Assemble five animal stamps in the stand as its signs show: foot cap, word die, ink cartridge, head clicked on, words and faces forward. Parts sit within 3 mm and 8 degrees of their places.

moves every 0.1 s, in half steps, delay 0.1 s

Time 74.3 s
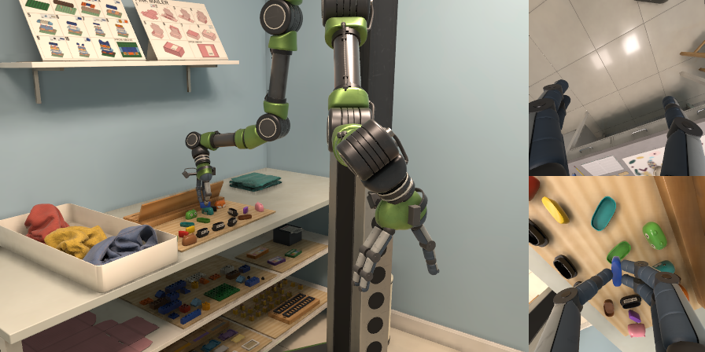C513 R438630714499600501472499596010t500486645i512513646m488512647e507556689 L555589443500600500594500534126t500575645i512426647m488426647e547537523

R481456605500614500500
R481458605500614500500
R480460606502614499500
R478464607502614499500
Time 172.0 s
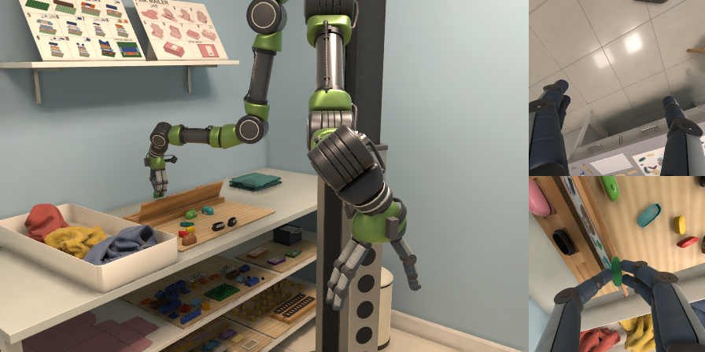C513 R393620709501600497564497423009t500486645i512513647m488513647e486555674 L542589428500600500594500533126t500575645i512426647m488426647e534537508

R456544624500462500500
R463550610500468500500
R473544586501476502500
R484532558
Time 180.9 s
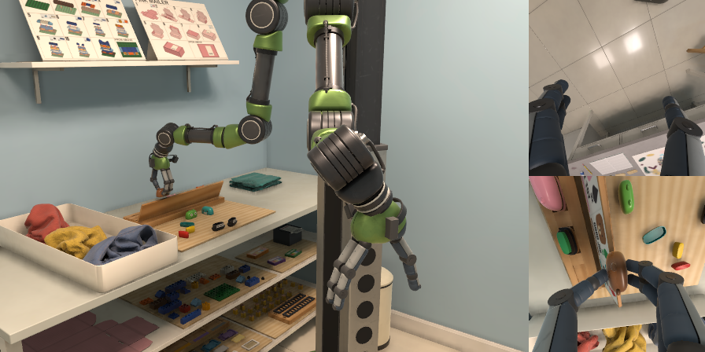C513 R395621713504600497577495437021t500481644i512519647m488520646e485555676 L542589428500600500594500533126t500575645i512426647m488426647e534537508

R443538600500496500500
R457534579500496500500
R472524553
R486514530
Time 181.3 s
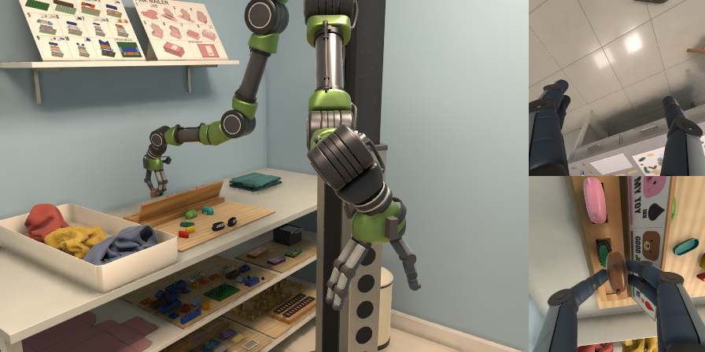C513 R386627729505600496579494439021t500481644i512519647m488520646e473551684 L541589429500600500594500533126t500575645i512426647m488426647e534537508

hold
hold
hold
R501500502
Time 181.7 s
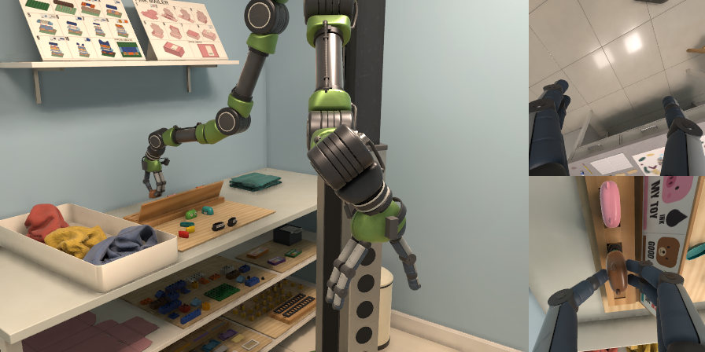C513 R385628731504600497579494439021t500481644i512519647m488520646e471550685 L542589429500600500594500533126t500575645i512426647m488426647e534537508

hold
Rt500528487m500476489
hold
hold
R501518502500504500500
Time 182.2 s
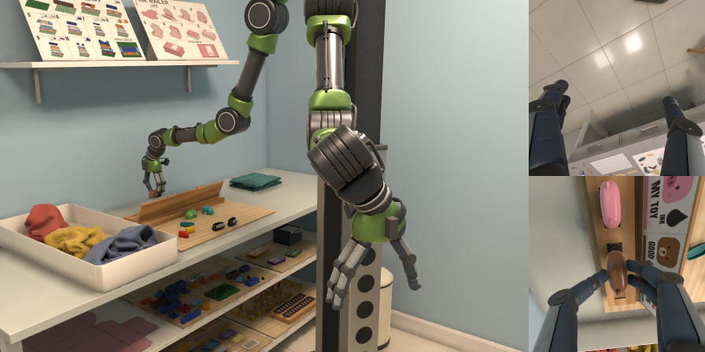C513 R385629731504600497579494439021t500481644i512518647m488519646e471550685 L542589429500600500594500533126t500575645i512426647m488426647e534537508

R501536502500508500500
R501550502500508500500
R501550502
R501542502
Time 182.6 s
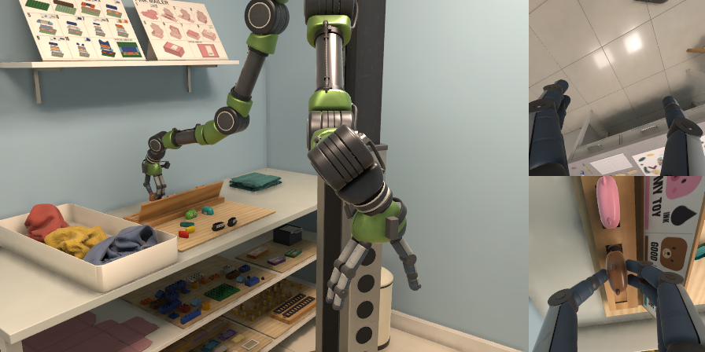C513 R385634731505600496577494436021t500481645i512518647m488519646e469549686 L542589429500600500594500533126t500575645i512426647m488426647e534537508

R501536502
R503532500
R503530500
R503532500
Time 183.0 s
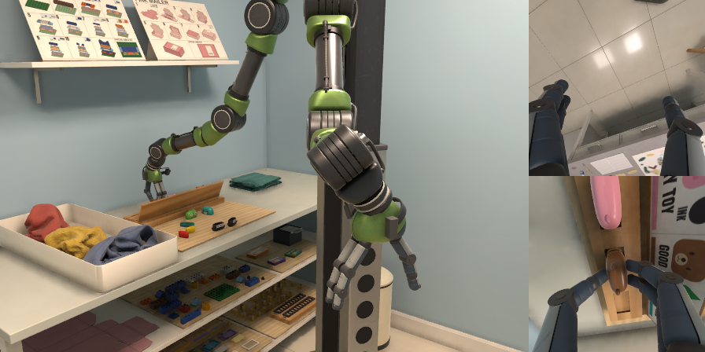C513 R385639731504600497577495436021t500481644i512518646m488519646e467548687 L542589429500600500594500533126t500575645i512426647m488426647e534537508

R503538500
R503540500t500529485i500475490m500478491
hold
hold
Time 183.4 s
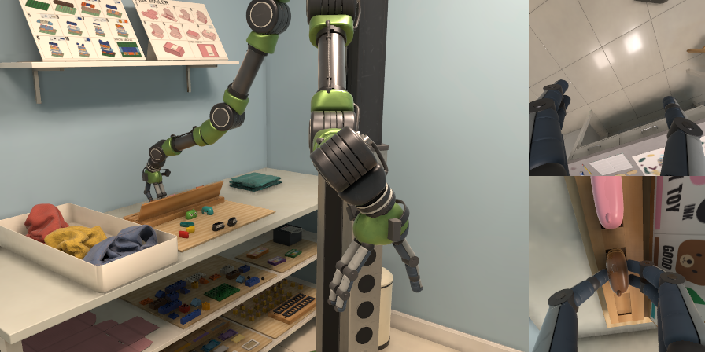C513 R385640731503600497577496436021t500483643i512520646m488521645e464546688 L542590428500600501594500533126t500575645i512426647m488426647e534537508

hold
hold
R509534498
R509524498t500514495i500485496m500487497
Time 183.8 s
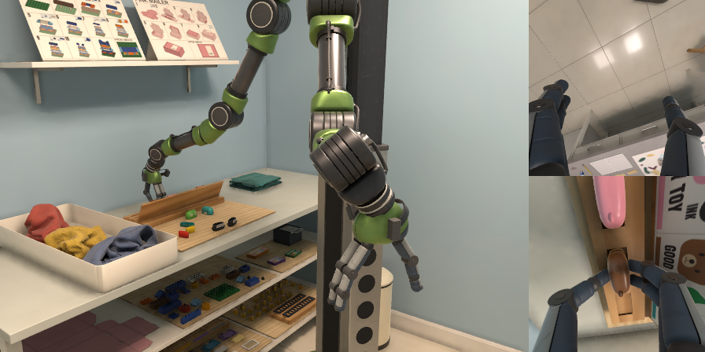C513 R384640732504600497577495436021t500484642i512521646m488522645e464546689 L542590428500600500594500533126t500575645i512426647m488426647e534538509

R509508498t500499500i500499500m500499500
R509500498t500499500i500501500m500501500
Rt500498500i500502500m500502500
R504488499t500498500i500503500m500504500
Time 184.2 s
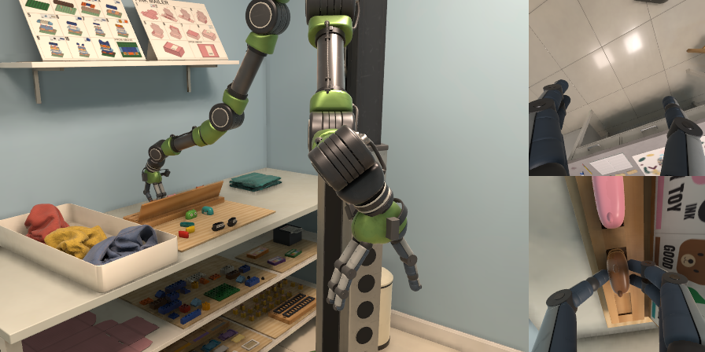C513 R385641731505600496577494436025t500481643i512522646m488523646e466547688 L541589429500600500594500533126t500575645i512426647m488426647e534538508

R501474502t500491501i500508500m500508500
R504452499501506502500t500488502i500508500m500508501
R510430494501518502500i500506500m500504501
R527420480501534502500
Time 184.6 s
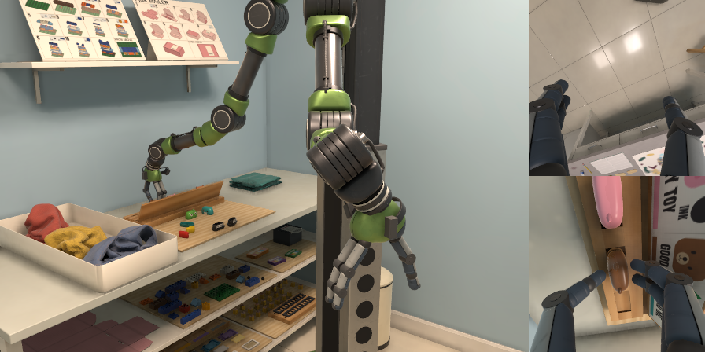C513 R385636731504600497576495435041t500472644i512530646m488531646e469549686 L542589429500600500594500533126t500575645i512426647m488426647e534537508

R549420461501548502500
R568428445501558502500
R584442432501564502500
R591460425503566500500
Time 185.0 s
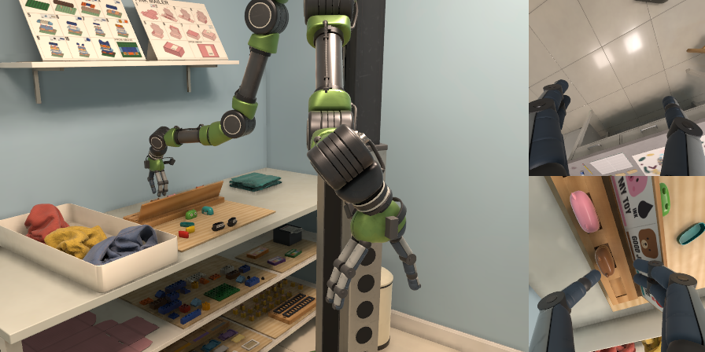C513 R392624725502600497557496418045t500469645i512531646m488531647e481554678 L541589429500600500594500533126t500575645i512426647m488426647e534537508

R596480421503566500500
R594506423503566500500t500499501
R590532427503566500500
R582558433503566500500
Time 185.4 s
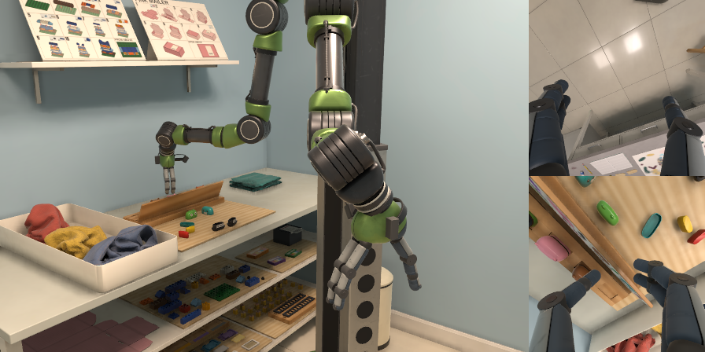C513 R407621712500600498524498403046t500468645i512531646m488531647e494556672 L542589428500600500594500533126t500575645i512426647m488426647e534537508

R575578439502566499500
R564586449502562499500
R553588458502558499500
R539574469502544499500
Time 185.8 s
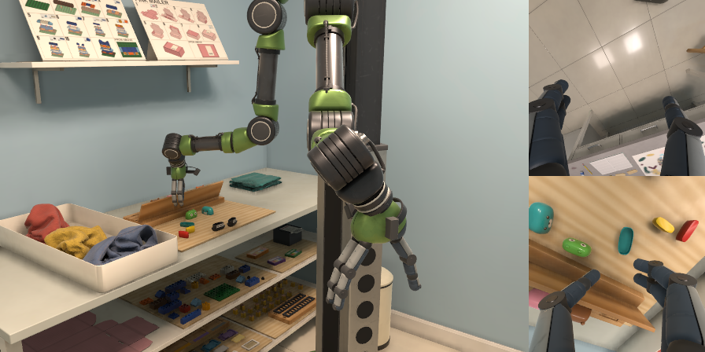C513 R418633701500600499488499401047t500467646i512531646m488531647e498557670 L542589428500600500594500533126t500575645i512426647m488426647e534537508

R527554480502528499500
R517534489500514500500
hold
hold
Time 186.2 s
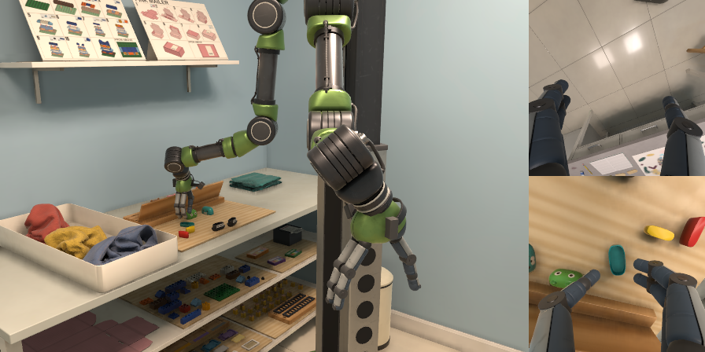C513 R422642698500600500472500404047t500467646i512531646m488531647e498557670 L542589428500600500594500533126t500575645i512426647m488426647e534537508

hold
hold
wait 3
R503518503500498500500t500506500i500495500m500495500
R504536505
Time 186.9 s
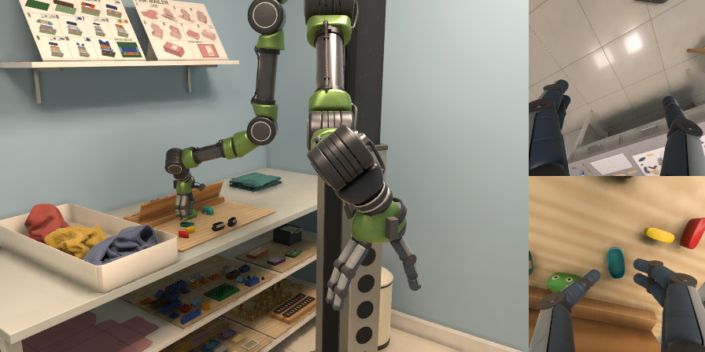C513 R422642697500600500472500404046t500468646i512531646m488531647e498557670 L542589428500600500594500533126t500575645i512426647m488426647e534537508

R504546505500496500500t500506500m500495500
R501540504t500506500i500495500m500495500
R503526503t500506500i500496500m500495500
R501514502t500506500i500496500m500495500
